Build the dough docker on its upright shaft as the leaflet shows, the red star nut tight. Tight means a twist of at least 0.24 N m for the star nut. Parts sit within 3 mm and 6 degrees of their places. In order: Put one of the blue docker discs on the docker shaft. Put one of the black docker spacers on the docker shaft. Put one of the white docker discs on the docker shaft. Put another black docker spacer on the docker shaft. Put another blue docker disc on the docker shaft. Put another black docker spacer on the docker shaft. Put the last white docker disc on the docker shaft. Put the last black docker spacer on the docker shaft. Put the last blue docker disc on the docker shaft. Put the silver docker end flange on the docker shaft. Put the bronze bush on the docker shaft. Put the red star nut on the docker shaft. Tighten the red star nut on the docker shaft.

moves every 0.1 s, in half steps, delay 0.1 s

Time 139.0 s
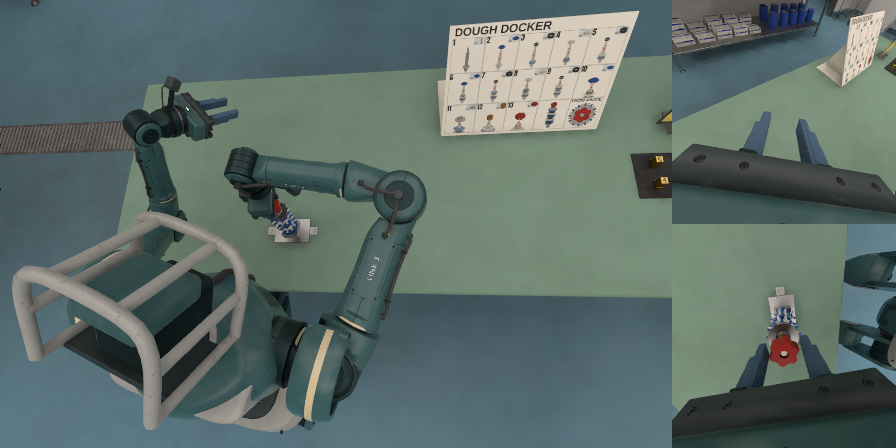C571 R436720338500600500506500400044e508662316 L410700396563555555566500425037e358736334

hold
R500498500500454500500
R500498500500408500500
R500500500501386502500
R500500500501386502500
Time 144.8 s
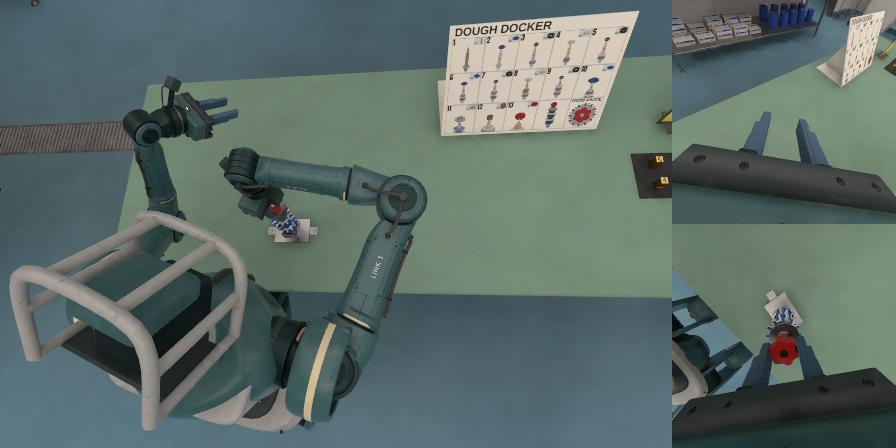C571 R436720338500600500549500587034e508672318 L410700396563555555566500425037e358736334

R499500498498614501500
R499500498498614501500
R499502498498614501500
R499502498498614501500
R500502500498614501500
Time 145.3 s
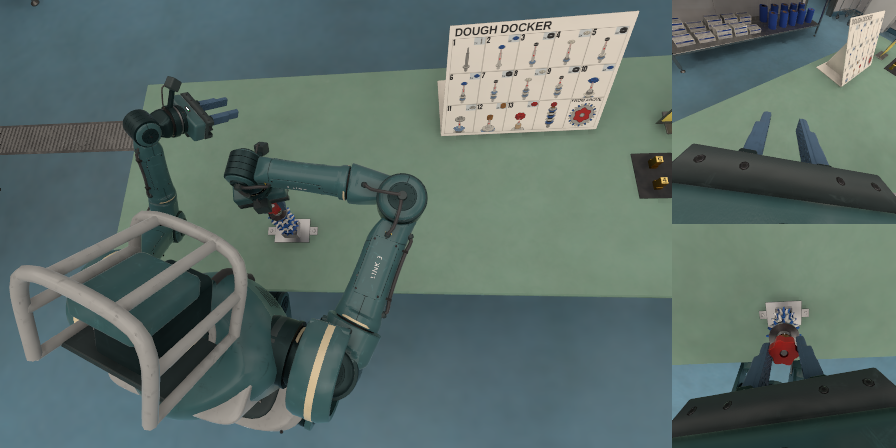C571 R436720338500600501600500503034e509668318 L410700396563555555566500425037e358736334

R500502500498614501500
R500502500498614501500
R499502498498614501500
R499502498498614501500
R500502500498606501510
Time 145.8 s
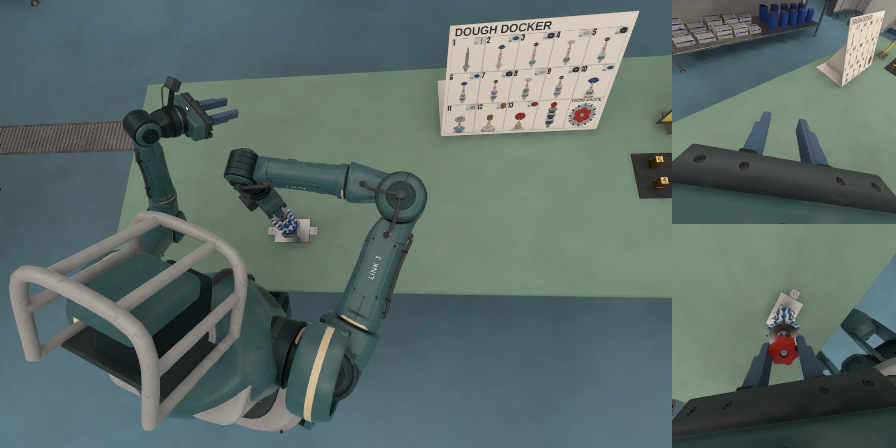C571 R436720338500600501554500416034e508665317 L410700396563555555566500425037e358736334

R500502500498570501500
R500502500498528501500
hold
hold
hold
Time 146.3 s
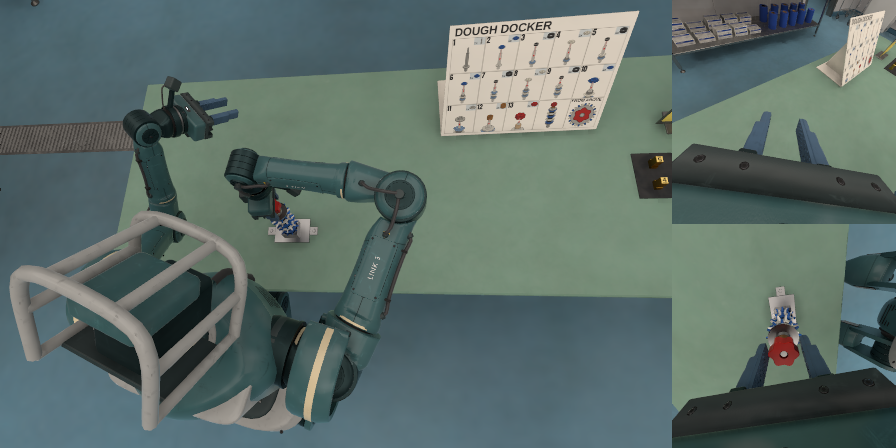C571 R436720338500600500506500400044e508663317 L410700396563555555566500425037e358736334

R500498500500454500500
R500498500500408500500
R500500500501386502500
R498500501501386502500
R500500500503386501500
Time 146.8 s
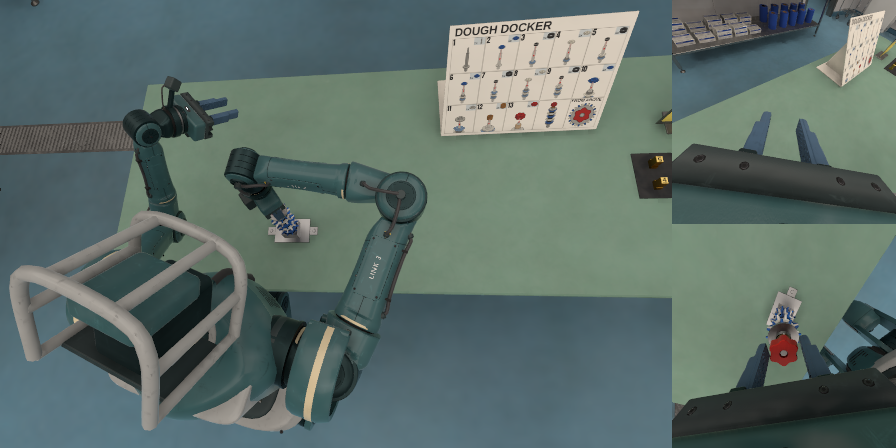C571 R436720338500600500563500422044e509665317 L410700396563555555566500425037e358736334

R500500500502386499500
R500500500500386500500
R500500500501386502500
R500500500501384502500
R500500500501386502500
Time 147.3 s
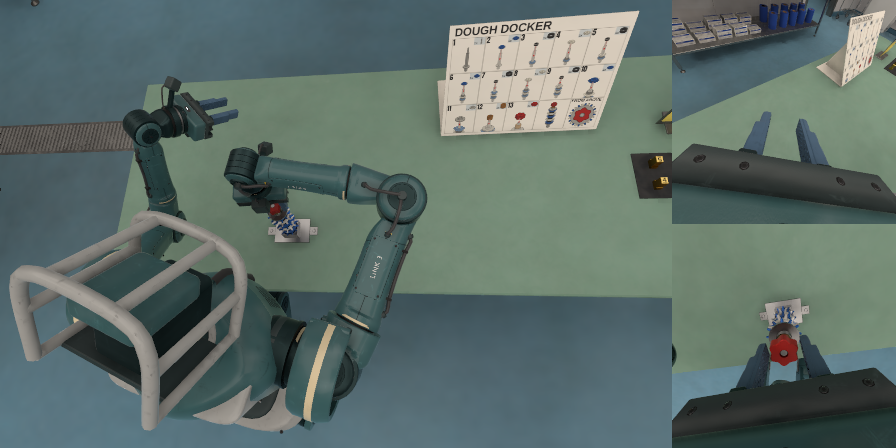C571 R436720338500600500599500513044e508669318 L410700396563555555566500425037e358736334

R500500500500384500500
R500500500503386501500
R500500500503386501500
R500500500500386500500
R500500500500386500500
